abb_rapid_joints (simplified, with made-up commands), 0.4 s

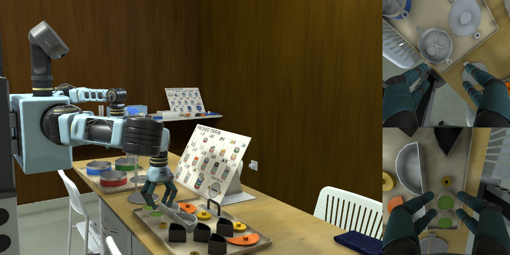R joints 94 70 -107 130 -98 79 62, 363 -240 83, 0 0 -100, -100 2 0, 39, tips 19 -29 130, 19 26 130, -19 26 130, -19 -27 130. L joints 106 61 -97 124 -80 91 20, 389 204 199, 0 -1 -100, 74 -68 0, 65, tips 19 41 131, 19 -40 131, -19 -40 131, -19 40 131. Torso joints 629. Base. Camera -167 -1255 524, 54 83 -16, 84 -54 1
T_ROB_R: MoveAbsJ [94.0,70.0,-107.5,130.0,-98.1,78.6,61.6], v10, fine, tool0;
T_ROB_R: g_MoveTo 38.9;
T_ROB_R: Set_thumb [18.6,-28.6,129.9];
T_ROB_R: Set_index [18.6,26.5,129.8];
T_ROB_R: Set_middle [-18.6,26.5,129.8];
T_ROB_R: Set_ring [-18.6,-26.5,129.8];
T_ROB_L: MoveAbsJ [105.8,61.1,-96.8,124.1,-79.8,91.2,20.1], v10, fine, tool0;
T_ROB_L: g_MoveTo 64.8;
T_ROB_L: Set_thumb [18.6,40.9,131.1];
T_ROB_L: Set_index [18.6,-40.1,131.4];
T_ROB_L: Set_middle [-18.6,-40.1,131.4];
T_ROB_L: Set_ring [-18.6,40.2,131.4];
Set_torso [629.2];
Set_base [0.0,0.0,0.0];

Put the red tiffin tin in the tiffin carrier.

T_ROB_R: MoveAbsJ [94.2,70.0,-107.6,130.0,-98.1,78.6,61.6], v10, fine, tool0;
T_ROB_R: g_MoveTo 56.6;
T_ROB_R: Set_thumb [18.6,-36.3,130.6];
T_ROB_R: Set_index [18.6,36.6,130.7];
T_ROB_R: Set_middle [-18.6,36.6,130.7];
T_ROB_R: Set_ring [-18.6,-36.6,130.7];
T_ROB_L: MoveAbsJ [96.6,70.0,-103.9,126.1,-93.0,82.6,22.5], v300, fine, tool0;
T_ROB_L: g_MoveTo 65.9;
T_ROB_L: Set_thumb [18.6,41.0,131.2];
T_ROB_L: Set_index [18.6,-40.9,131.4];
T_ROB_L: Set_middle [-18.6,-40.9,131.4];
T_ROB_L: Set_ring [-18.6,41.0,131.4];
Set_base [-0.2,0.0,0.0];
